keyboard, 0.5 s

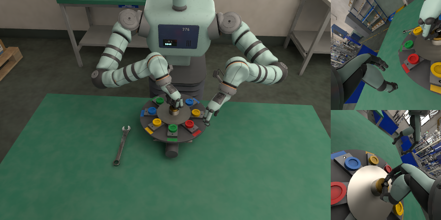R 35 690 715, 0 100 0, 67 0 -74, 6, tips 9 26 90, 15 52 92, 6 37 53. L 171 648 610, 0 100 0, 66 0 75, 48, tips 13 -9 105, 17 -70 105, 4 -69 105. Base. Camera 822, 0 70 71, 100 1 0

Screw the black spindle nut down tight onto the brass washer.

R> a1 w1 e8 x6 thumb 1 1 0 L> x1
